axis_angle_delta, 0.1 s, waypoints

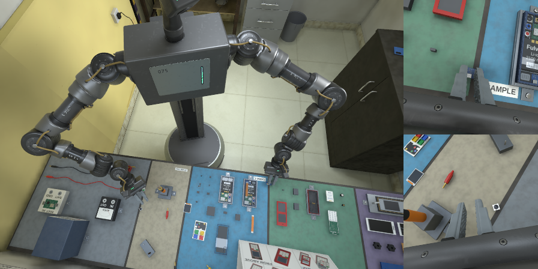R 489 -291 81, 61 28 -74, 41 -91 0, 16. L 509 377 17, 53 -18 -83, -32 -95 0, 13. Base. Camera 644 2 1113, -40 5 -91, 17 98 -3

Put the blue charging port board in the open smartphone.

right position: 0.0 0.0 0.0
left position: 0.0 0.0 0.0; gripper: 0.9
base: 0.0 0.0 -0.1
